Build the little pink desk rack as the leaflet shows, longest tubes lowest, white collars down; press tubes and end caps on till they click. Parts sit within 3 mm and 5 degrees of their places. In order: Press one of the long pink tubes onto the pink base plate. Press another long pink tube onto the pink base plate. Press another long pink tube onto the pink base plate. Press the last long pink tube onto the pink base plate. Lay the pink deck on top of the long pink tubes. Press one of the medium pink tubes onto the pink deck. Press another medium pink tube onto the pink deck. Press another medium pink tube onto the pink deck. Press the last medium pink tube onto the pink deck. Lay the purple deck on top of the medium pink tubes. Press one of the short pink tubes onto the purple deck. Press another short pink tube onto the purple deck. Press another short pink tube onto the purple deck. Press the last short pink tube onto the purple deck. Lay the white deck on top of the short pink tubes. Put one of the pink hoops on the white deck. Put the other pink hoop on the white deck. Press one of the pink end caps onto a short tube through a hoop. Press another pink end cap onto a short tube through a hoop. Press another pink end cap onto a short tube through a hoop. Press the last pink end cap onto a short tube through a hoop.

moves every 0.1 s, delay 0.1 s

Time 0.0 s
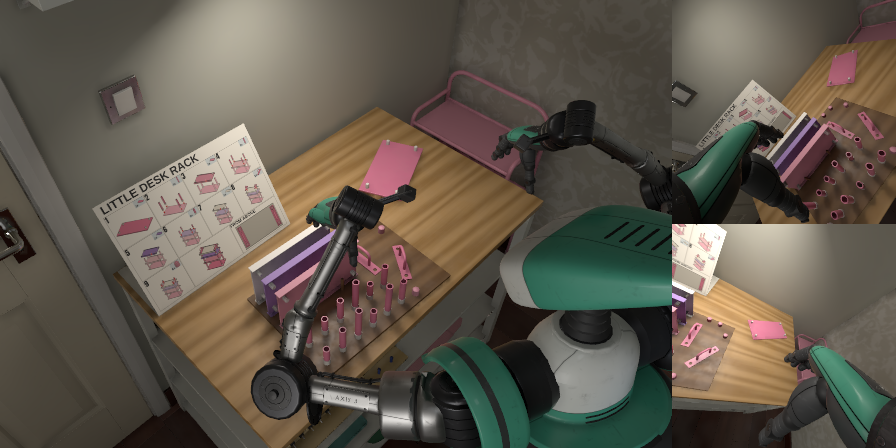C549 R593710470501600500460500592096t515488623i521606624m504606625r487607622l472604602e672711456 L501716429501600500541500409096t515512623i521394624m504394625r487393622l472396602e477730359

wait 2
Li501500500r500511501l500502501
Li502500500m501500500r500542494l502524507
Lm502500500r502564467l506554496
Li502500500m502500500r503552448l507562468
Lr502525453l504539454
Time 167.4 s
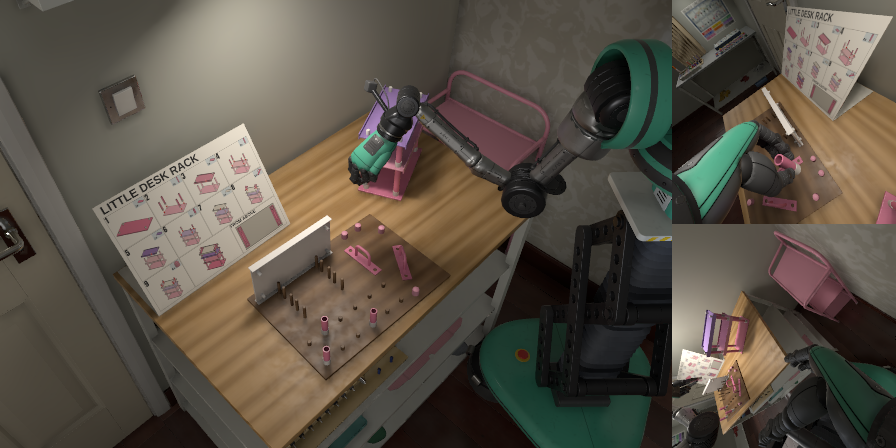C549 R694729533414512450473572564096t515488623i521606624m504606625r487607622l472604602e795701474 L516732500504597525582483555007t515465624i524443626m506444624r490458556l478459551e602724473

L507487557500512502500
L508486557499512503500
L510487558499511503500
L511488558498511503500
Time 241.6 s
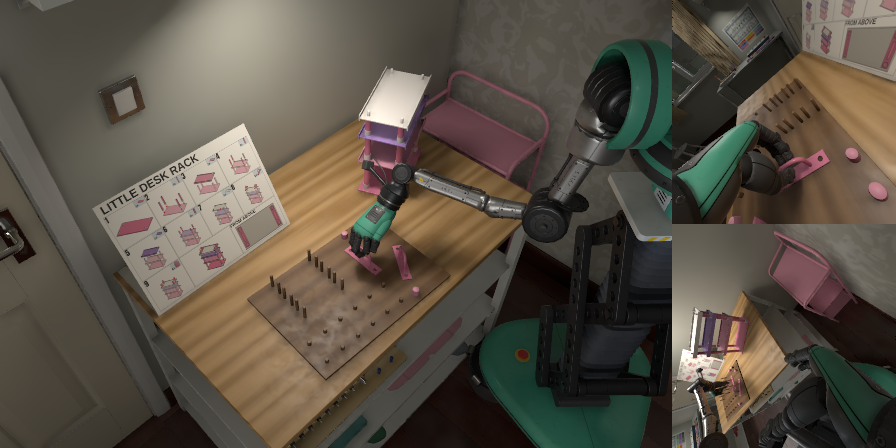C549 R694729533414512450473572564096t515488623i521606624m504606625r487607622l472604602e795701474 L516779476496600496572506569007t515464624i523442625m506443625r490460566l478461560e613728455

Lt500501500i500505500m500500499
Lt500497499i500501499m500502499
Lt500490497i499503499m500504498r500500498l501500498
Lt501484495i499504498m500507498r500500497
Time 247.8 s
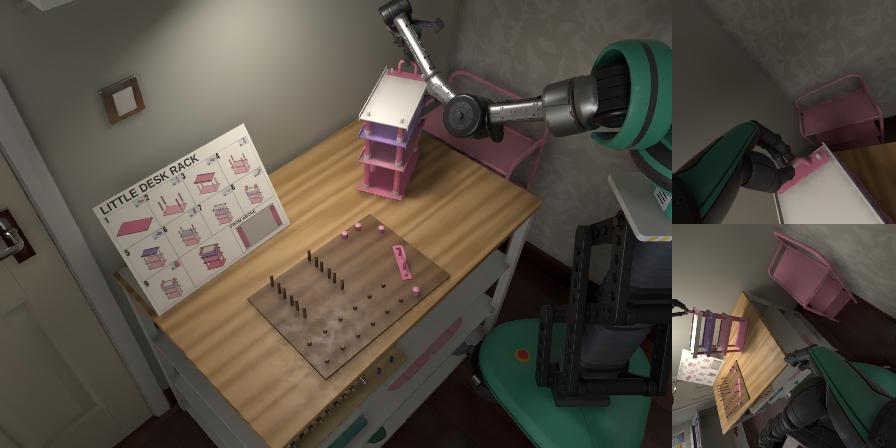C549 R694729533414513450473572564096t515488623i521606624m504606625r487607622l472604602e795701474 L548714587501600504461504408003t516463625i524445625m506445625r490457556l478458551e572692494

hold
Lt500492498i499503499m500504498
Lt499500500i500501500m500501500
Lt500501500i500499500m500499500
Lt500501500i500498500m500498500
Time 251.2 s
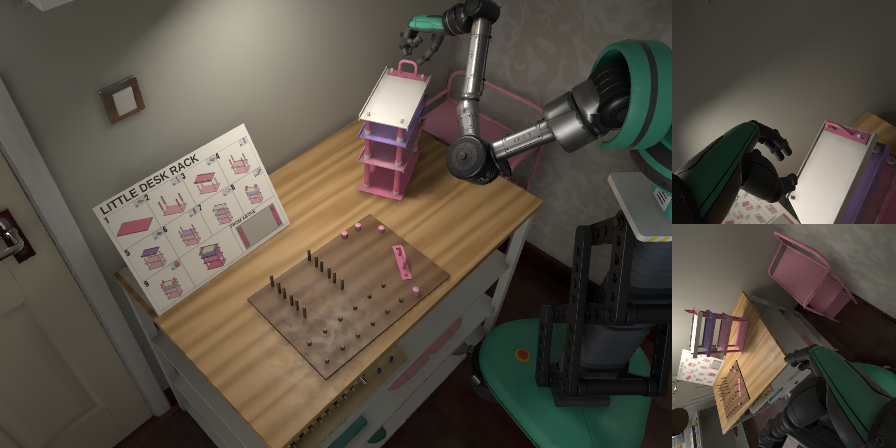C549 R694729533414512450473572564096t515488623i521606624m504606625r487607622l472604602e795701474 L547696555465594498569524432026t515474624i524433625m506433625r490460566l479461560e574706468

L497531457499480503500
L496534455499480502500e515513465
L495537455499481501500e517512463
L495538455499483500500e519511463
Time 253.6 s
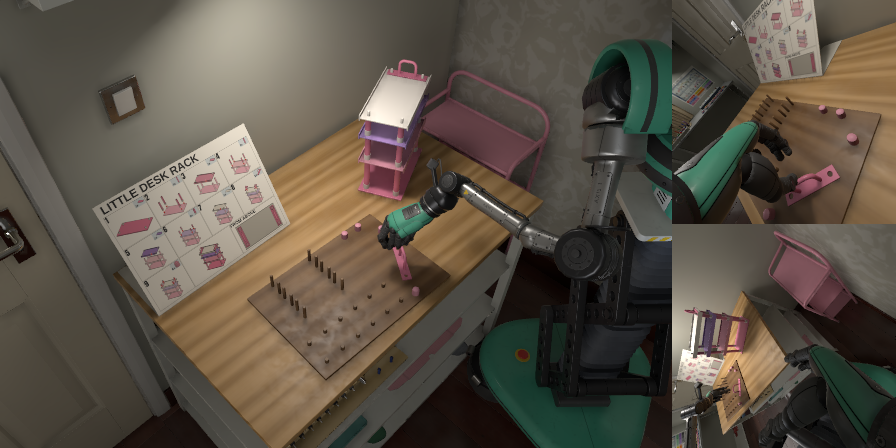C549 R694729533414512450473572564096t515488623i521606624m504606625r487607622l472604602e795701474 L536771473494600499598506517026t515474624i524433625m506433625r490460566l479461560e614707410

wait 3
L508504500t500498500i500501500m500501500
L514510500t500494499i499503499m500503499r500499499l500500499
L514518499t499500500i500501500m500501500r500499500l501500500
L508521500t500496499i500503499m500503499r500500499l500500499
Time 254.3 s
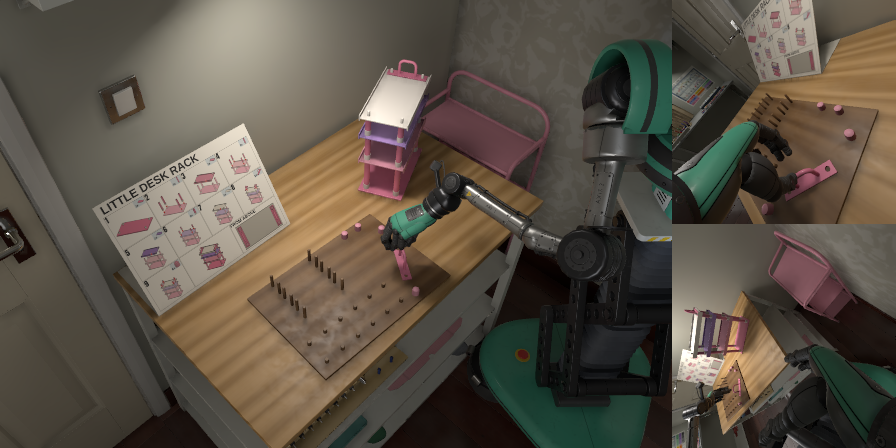C549 R694729533414513450473572564096t515488623i521606624m504606625r487607622l472604602e795701474 L540774473494600499598506517021t515471624i523435625m506435625r490460566l479461559e618708410

L503516500t500501501i500500501m500500501r500500501l500500501
Lt500497500i500501500m500502500r499500500l499500500
Lt501492498i499503499m500504498r500500498l500500498
Lt500499500i500503500m500503500r500500501l501500500
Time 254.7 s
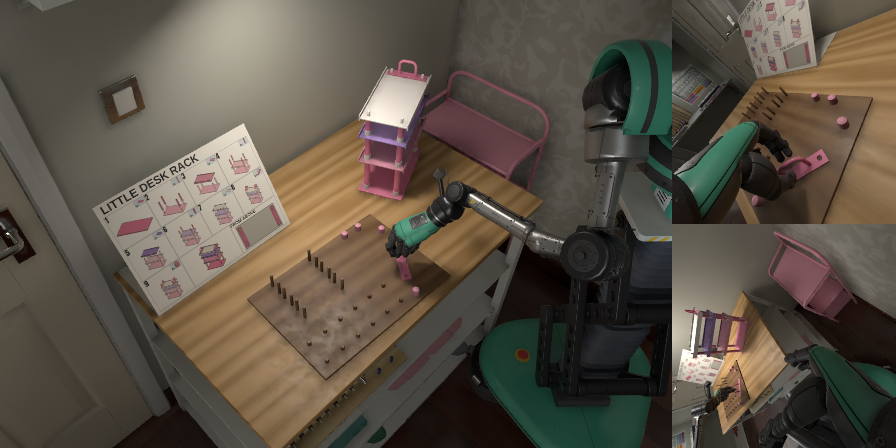C549 R694729533414513450473572564096t515488623i521606624m504606625r487607622l472604602e795701474 L541779473494600499598506517019t515470624i524436625m506436625r490460566l478461559e618709411

Lt500498501i500504501m500504501r500500501l501500501
Li501502501
Lt500498501i500505500m500505500
L500500500t500495500i500506500m500506500
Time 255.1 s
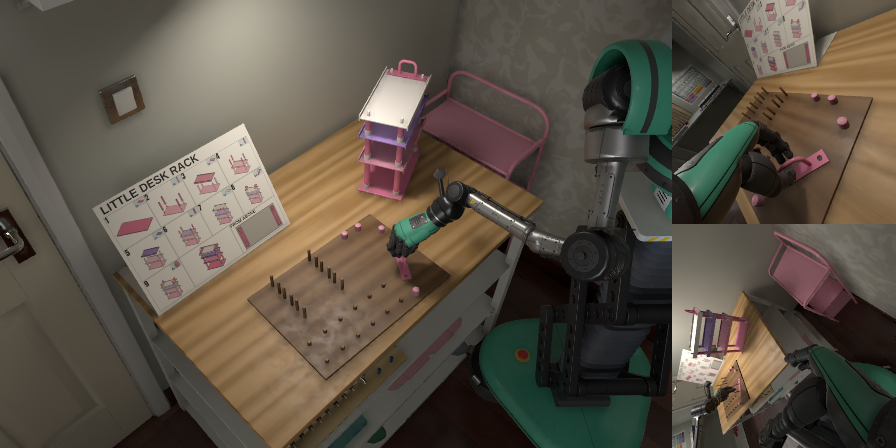C549 R694729533414512450473572564096t515488623i521606624m504606625r487607622l472604602e795701474 L541779473494600499598506517012t515467625i524440626m506440626r490460566l479461560e618709411

Lt500494500i500506500m500506500
Lt500494500i500506500m500506500
Lt500497499i500502499m500502499
Lt501491497i499504498m500504497r500500498l500500498
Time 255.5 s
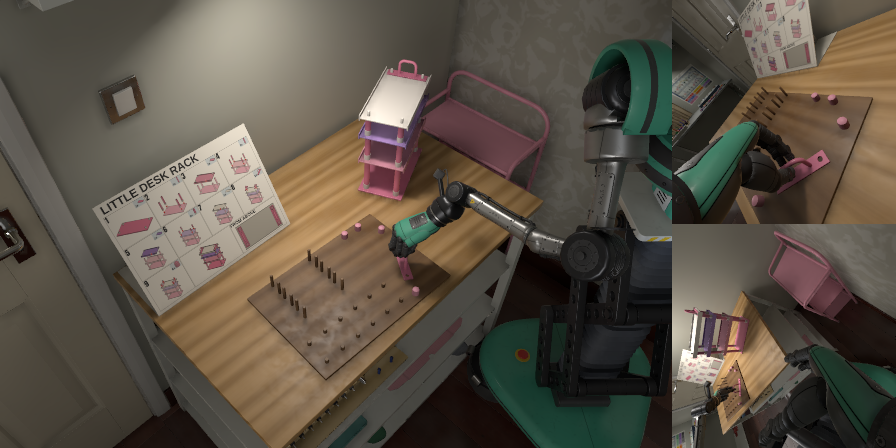C549 R694729533414512450473572564096t515488623i521606624m504606625r487607622l472604602e795701474 L541779473494600499598506517004t515464626i524445626m507445627r490460566l479461560e618709411

Lt501485494i498506497m499506496r500500497
L500498500t501484494i498507497m499507496l501500497e496497498
L500485502497502498500i498508497m499508496r500500497l501500497
L500472505494504497500r500500497
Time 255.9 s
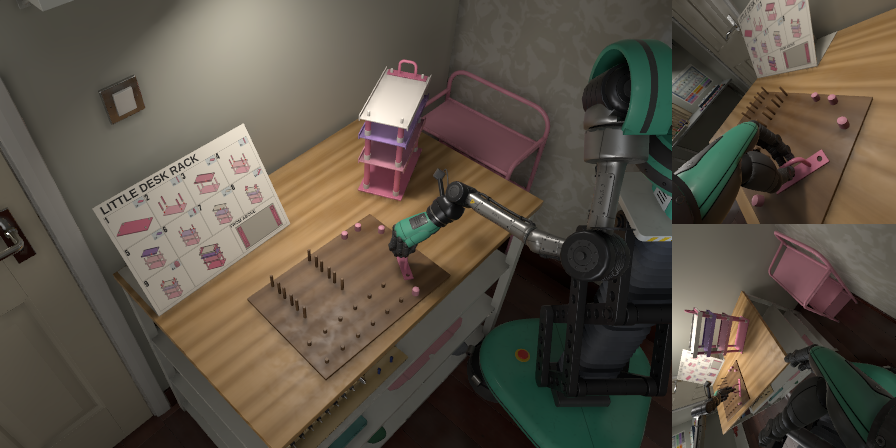C549 R694729533414513450473572564096t515488623i521606624m504606625r487607622l472604602e795701474 L541779473494600498598506517002t515462624i524445625m506445625r490460564l479461557e617708410

L500466512490507495500l500500498
L501466519488510493500r500500497l500500498
L501462527488513493500e461495510
L502457530488515494500r500499497l500499498e458494513
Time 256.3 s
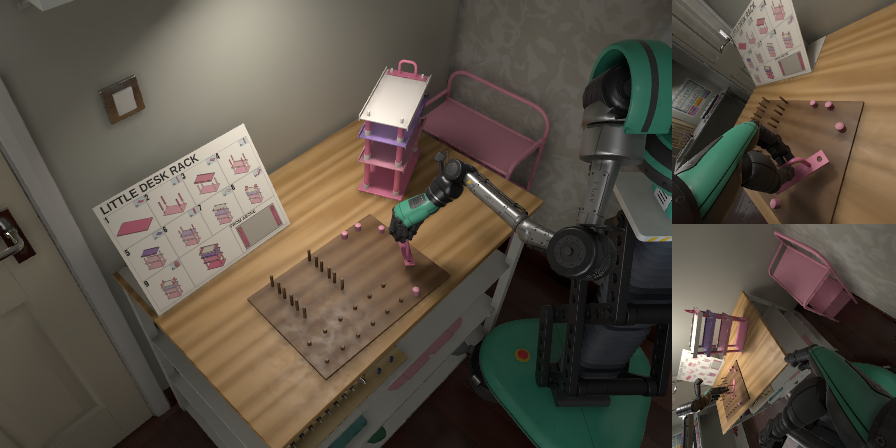C549 R694729533414512450473572564096t515488623i521606624m504606625r487607622l472604602e795701474 L541765478501599485600500506002t515462624i523445625m506446625r490460560l479461554e605706412

L502454532490516495500e460494517
L502453533493516495500e463495520
L501452534495516496500r500499498l500499498e465494521
L500453533496517496500e467493522
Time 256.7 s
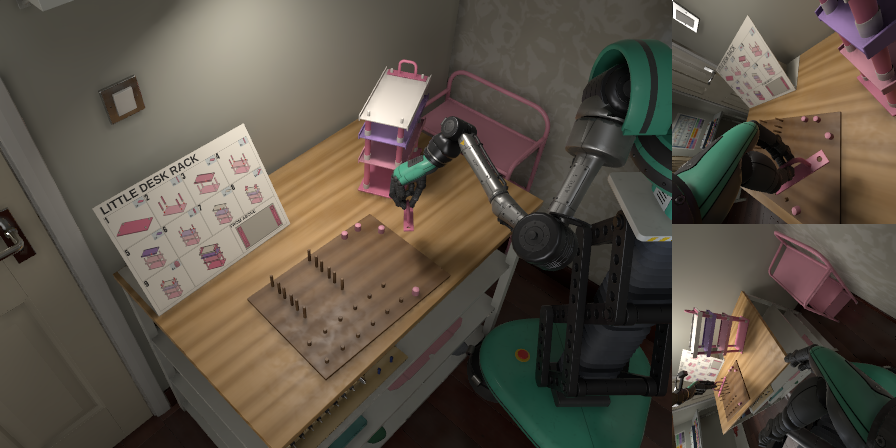C549 R694729533414512450473572564096t515488623i521606624m504606625r487607622l472604602e795701474 L542746491502596473598493484002t515462624i523445625m506446625r490459558l479460553e590704419

L499453533498518496500e469492523
L499453533500518496500r499499499l500499499
L499454532501519496500
L498456531502519496500
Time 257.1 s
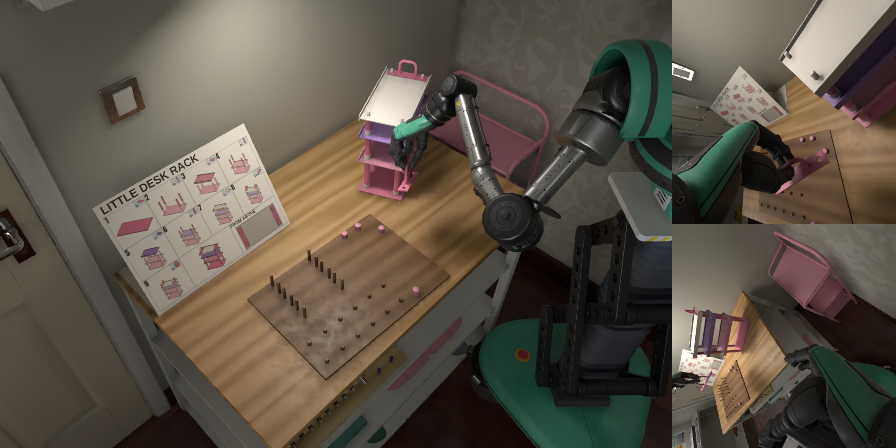C549 R694729533414512450473572564096t515488623i521606624m504606625r487607622l472604602e795701474 L541726504500596470591488460002t515462624i523445625m506446625r490458556l478458551e578701429

L497459530502519496500
L496462529503519496500
L496466527504519496500
L496470525505519496500e486489517
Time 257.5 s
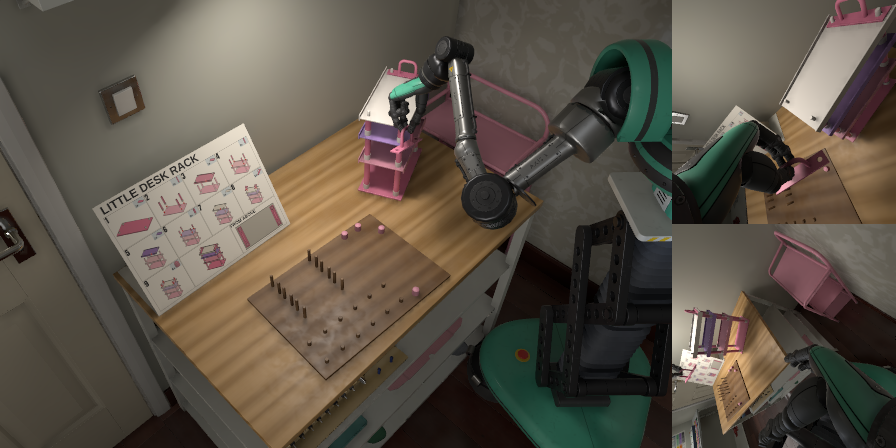C549 R694729533414512450473572564096t515488623i521606624m504606625r487607622l472604602e795701474 L540710517498597474576485436002t515462624i523445625m506446625r489458556l478458551e570697439

L495473524505518496500
L495476522505518496500
L495480521505519496500
L495483520505519496500
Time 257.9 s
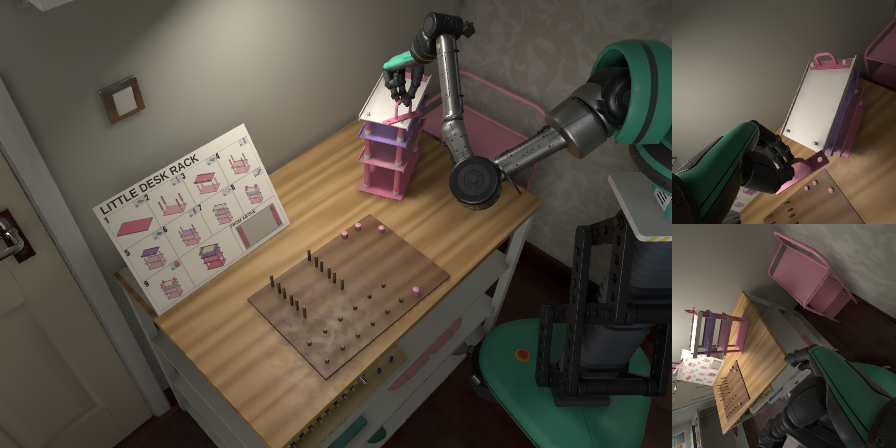C549 R694729533414513450473572564096t515488623i521606624m504606625r487607622l472604602e795701474 L538699527497598481555486418002t515462624i523445625m506446625r489458556l478458551e565692446

L495487519505518496500
L494490517505518496500
L494493516505519497500
L495495514506519497500
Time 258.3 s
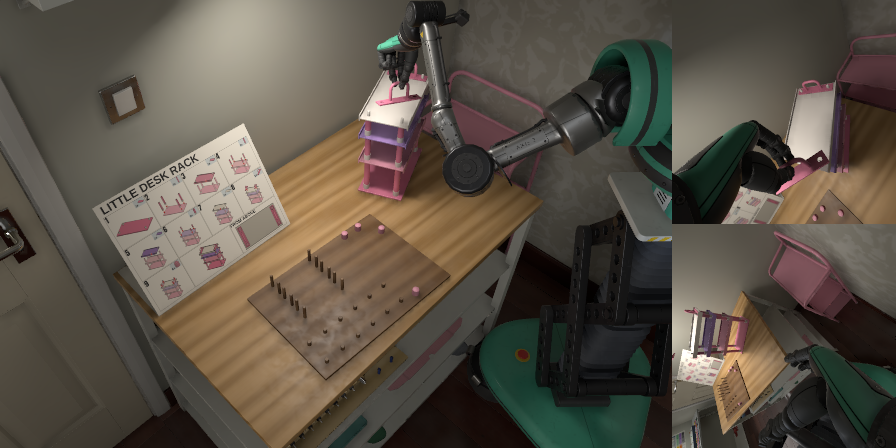C549 R694729533414513450473572564096t515488623i521606624m504606625r487607622l472604602e795701474 L536694534499599488531489406002t515462624i523445625m506446625r489458556l478458551e563690450

L495499513505519497500
L495502512505519497500
L496505510505519498500
L496508508505519498500
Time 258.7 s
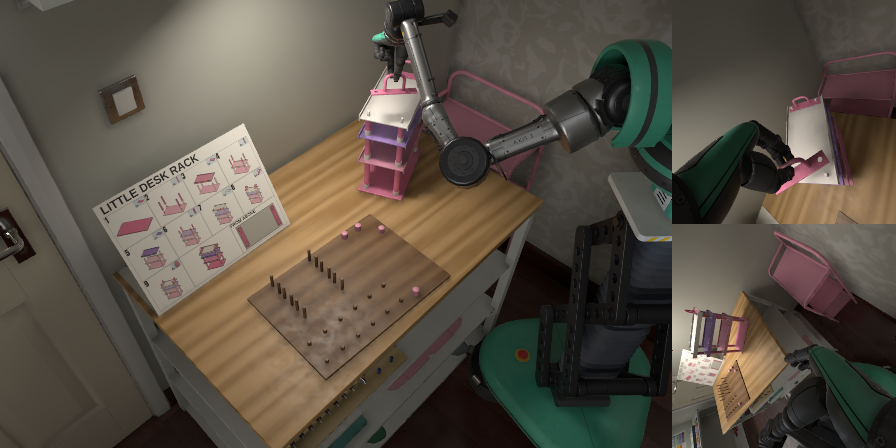C549 R694729533414513450473572564096t515488623i521606624m504606625r487607622l472604602e795701474 L534694540500600496504496400002t515462624i523445625m506446625r489458556l478458551e562689453

L497511507505519498500
L498514505505518499500
L498518503505517500500
L499521502505516500500e502504499
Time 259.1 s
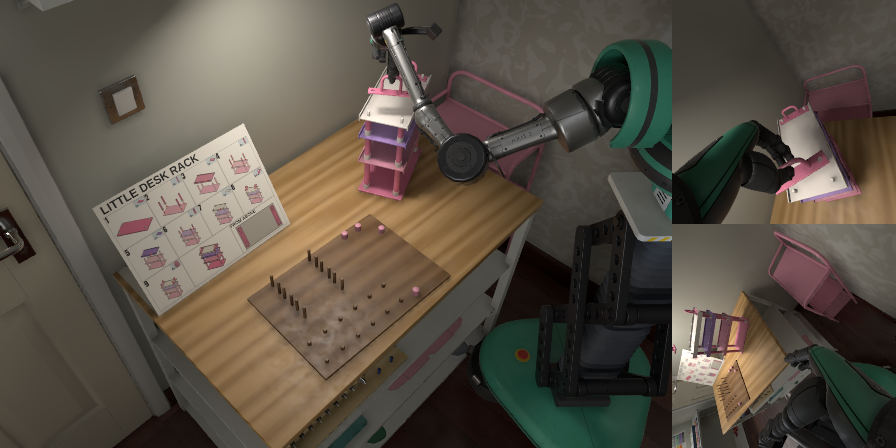C549 R694729533414513450473572564096t515488623i521606624m504606625r487607622l472604602e795701474 L533699543501600502477502403002t515462624i523445625m506446625r489458556l478458551e562689455

L500519501503510500500
L500515499
L500509499
L500505499
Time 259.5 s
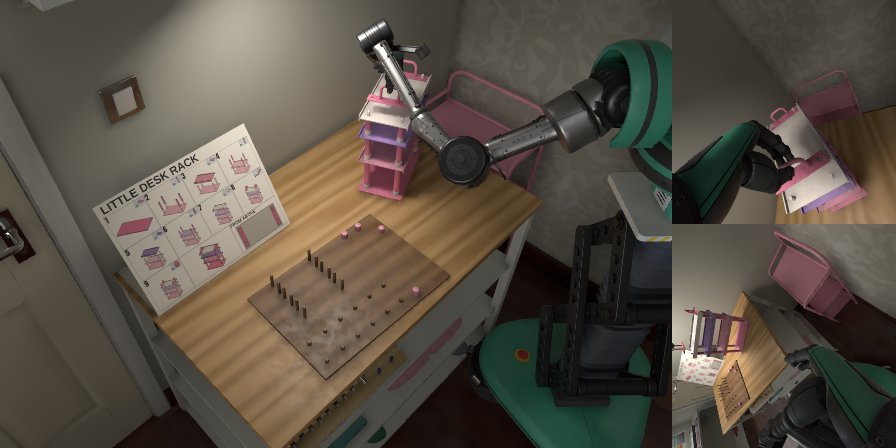C549 R694729533414513450473572564096t515488623i521606624m504606625r487607622l472604602e795701474 L533706543502600506466506406002t515462624i523445625m506446625r489458556l478458551e563691454

L500502500
hold
hold
hold
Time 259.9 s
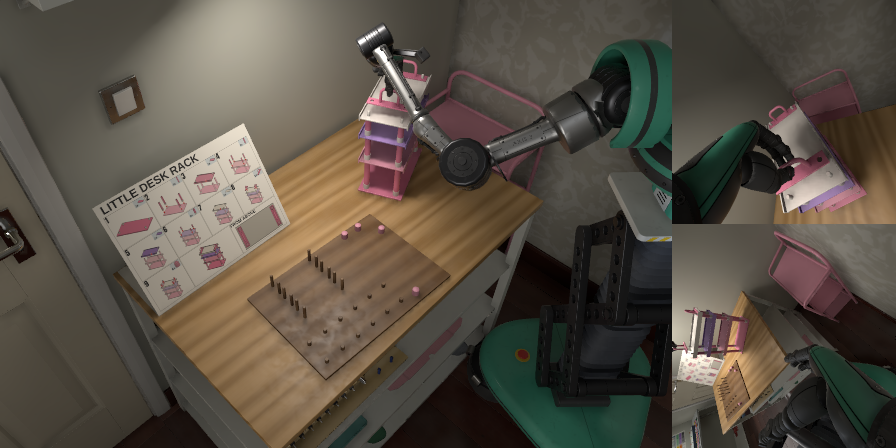C549 R694729533414513450473572564096t515488623i521606624m504606625r487607622l472604602e795701474 L533707543502600506466506406002t515462624i523445625m506446625r489458556l478458551e563691454

L495503492500502498500
L490507485500503496500
L491508488
L496507495
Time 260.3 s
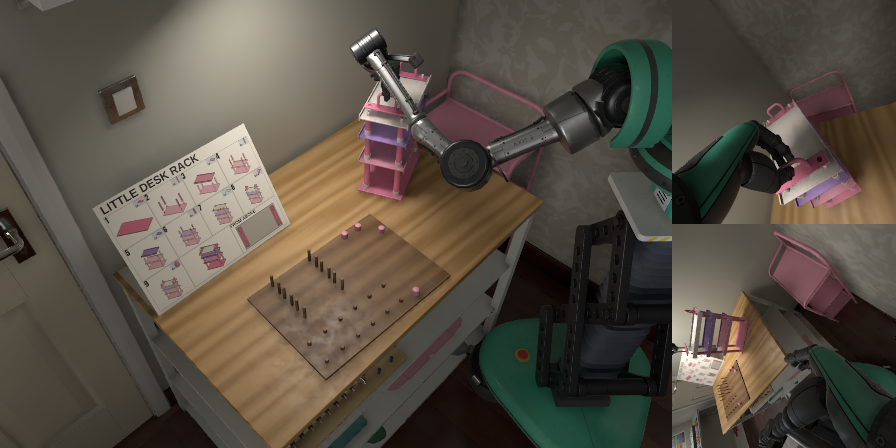C549 R694729533414513450473572564096t515488623i521606624m504606625r487607622l472604602e795701474 L530709539506600506464507407002t515462624i523445625m506446625r489458556l478458551e563692454

L500506499
L501506500
L501508501
L500511500
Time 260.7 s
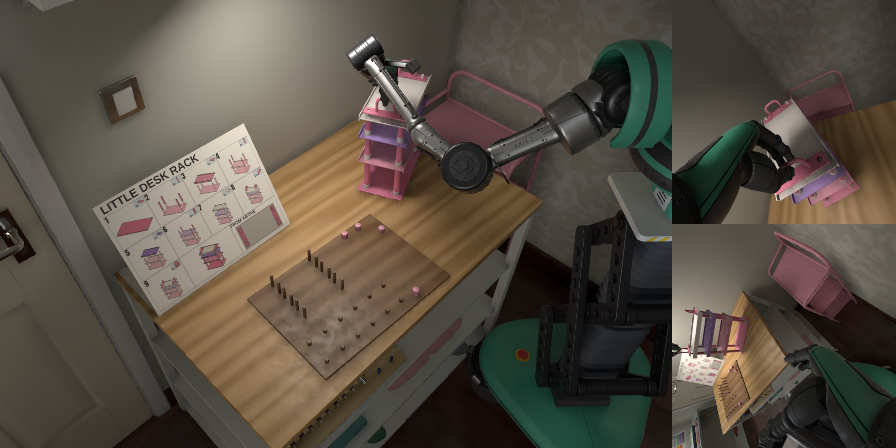C549 R694729533414512450473572564096t515488623i521606624m504606625r487607622l472604602e795701474 L530712539505600505464507407002t515462624i523445625m506446625r489458556l478458551e564693453

L500509500
hold
hold
hold
